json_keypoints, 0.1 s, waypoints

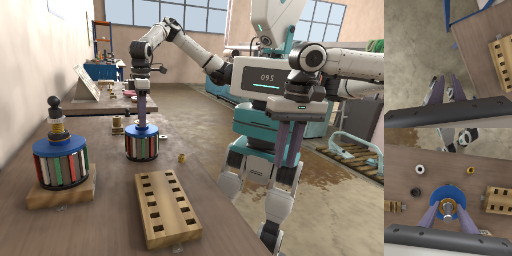R 449 -373 145, 0 0 -100, 65 76 0, 55. L 476 154 157, 0 0 -100, 59 -80 0, 22. Base. Camera 1049 208 419, -81 -48 -33, -53 85 6
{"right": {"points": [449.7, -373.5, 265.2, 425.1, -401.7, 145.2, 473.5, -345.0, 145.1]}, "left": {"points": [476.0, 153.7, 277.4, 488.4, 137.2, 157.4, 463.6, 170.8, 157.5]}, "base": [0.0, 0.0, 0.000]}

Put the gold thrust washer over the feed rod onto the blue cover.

{"right": {"points": [449.4, -372.8, 253.0, 428.2, -397.9, 133.1, 470.1, -348.8, 132.8]}, "left": {"points": [476.2, 153.5, 277.4, 488.4, 137.2, 157.3, 463.6, 170.8, 157.5]}}
